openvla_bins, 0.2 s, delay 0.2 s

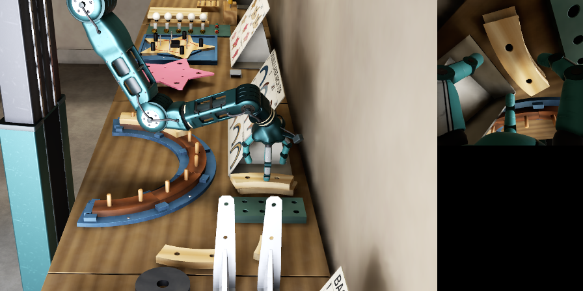R 135 55 1814, -1 84 54, -88 24 -40, 94, tips 0 -55 153, 48 28 152, -48 27 153. Base. Camera 1788, 2 -89 -45

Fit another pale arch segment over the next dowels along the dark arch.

127 136 132 128 128 128 118 128 133 128 124 126 128 132 126 128 128 128 128
